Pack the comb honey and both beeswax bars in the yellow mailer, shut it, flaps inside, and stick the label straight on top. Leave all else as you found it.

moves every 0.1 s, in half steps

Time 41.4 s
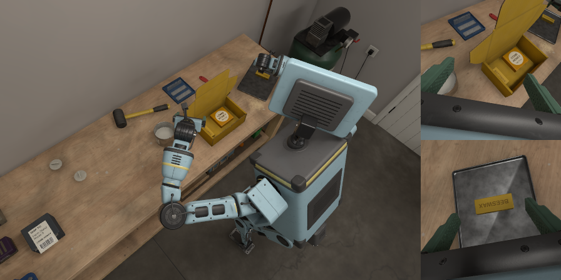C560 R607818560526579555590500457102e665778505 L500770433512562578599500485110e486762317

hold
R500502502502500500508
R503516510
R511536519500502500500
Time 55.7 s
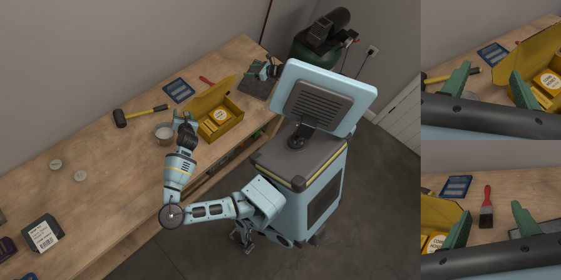C560 R572790528425548545551500586062e690778499 L488779444484537592597525507062e485775319

R463516533 L446536478497444462500
R466516521 L447536482497446464500
R481512511 L454538498498458472500e496508526
L462536519500470480500e495508540
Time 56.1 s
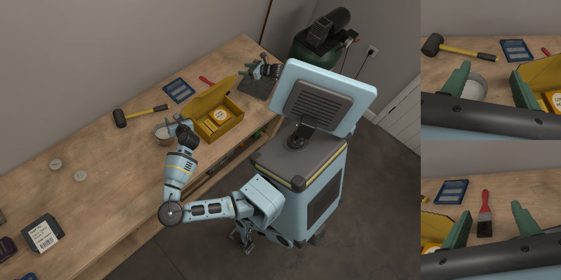C560 R567793532425547547553500585062e683780501 L478787442463545581591503540062e484778322

L471532532499484490500e495510542
L481526535498494496500
L490512523
hold
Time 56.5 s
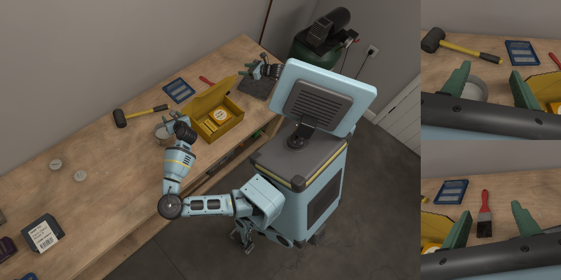C560 R567793532425547547553500585062e684780501 L474792448461547579589500545062e483780329

hold
hold
hold
L500502500
R484506499 L501508514
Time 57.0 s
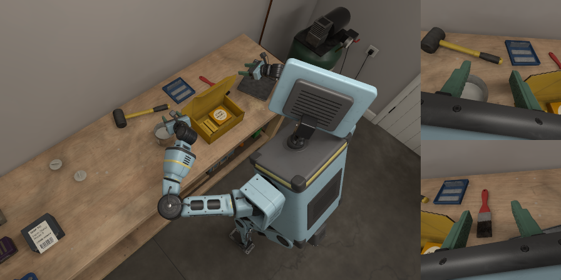C560 R566793532425547547554500584062e684780501 L474792448461547579589500545062e483780329

R460514499500502500500e459502511 L499518540500502500500
R452518496e455506510 L502522548
R467508489 L509514533
R487502483 L517502511
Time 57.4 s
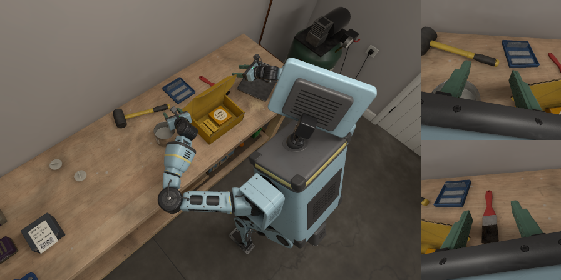C560 R559796531426547548554500584061e676782503 L475795456461547579590500544061e483782337

R500500480 L518498499
R502500474 L524500496
R507502468 L529502490
R513504461 L537504485
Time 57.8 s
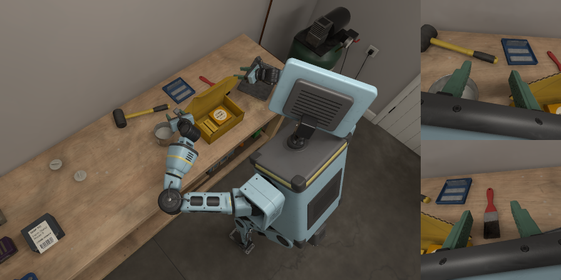C560 R561796526426547548555500584060e677782502 L479795453461547579590500545060e483782336

R517506457 L542506479
R516508455 L544508479
R514510455 L545510484
R508508452 L549508490e500500504
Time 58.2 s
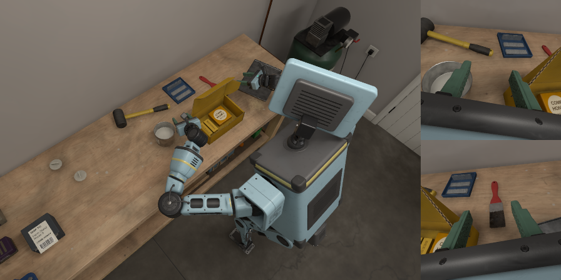C560 R565797517426547548554500584062e681783501 L488797448461547579590500544061e484784333

R500506450 L552506496
R495504459 L540502499
R498502480 L522502500
hold
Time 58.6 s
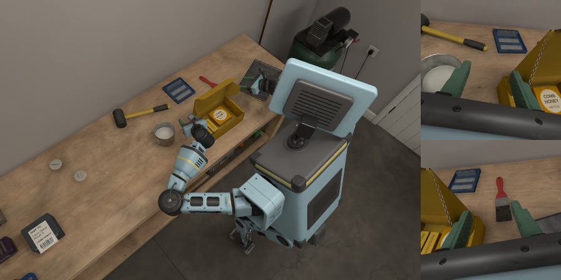C560 R564798511426547548554500584062e679784502 L494797448461547579590500544062e483784335

L502500500
hold
R491498493500488498500 L507498513500512500500
R471492486498468496500e502482502 L518496532496534500500
R465490483498458496500e502478502 L519494536496544500500
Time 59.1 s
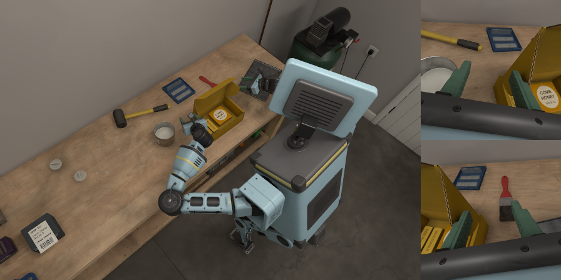C560 R561797509422549539545500589062e679783502 L496797451470548583594500534062e483783335

R475490490500460498500e506482500 L514496525496540500500
R485496493502466498500 L509498515498534502500
R487496493502468498500 L509500511498532502500
R487498493502468498500 L507500511498532502500
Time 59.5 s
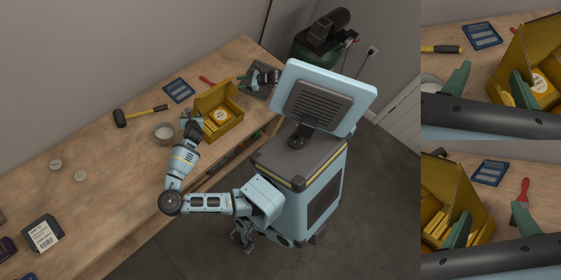C560 R557796507415550518520498598062e680780502 L498796455493550587600502507061e483780333

R484496495504468498500 L507498513498532504500
R484496495504468498500 L507498515498532506500
R485496493506468498500 L509498515498532506500
R487496493506468498500 L509498515497532508500
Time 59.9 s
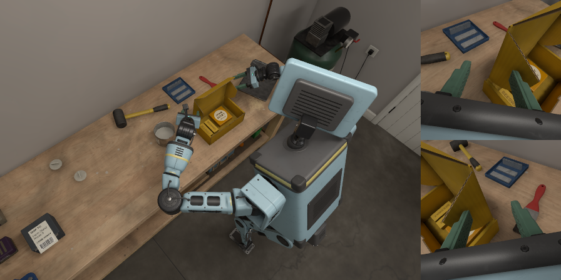C560 R554796506414551500496495600062e677779503 L500796458512551585599505484062e483778335

R485496493508468499500 L509496515499532510500
R485494493510468501500 L509496515499532510500e500498526
R485496493510468499500e469502506 L509496515499532510500
R483494493512462499500e461504505 L511494517501538514500
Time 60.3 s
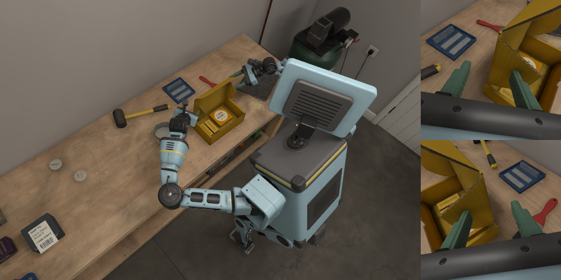C560 R551795505417553483473488596062e672780504 L501795461528553580591511461062e483778341

R481492490520450500500e443506505 L513494519502550520500
R481492490526440502500e436508503 L513492519504558524500
R483494491528440506500e434506501 L513492515508560527500
R491496483527444510500e446502500 L518496505514556529500
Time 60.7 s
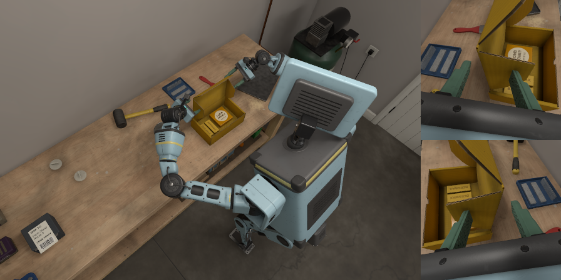C560 R547793504428557461438472574062e659781505 L503793465548556567566527430062e485780353

R505504468529450512500 L529504490516550527500
R519512457529458512500 L540514475514542525500
R530524450525468512500 L545522465514532525500
R534534453523476512500 L545534463514524523500
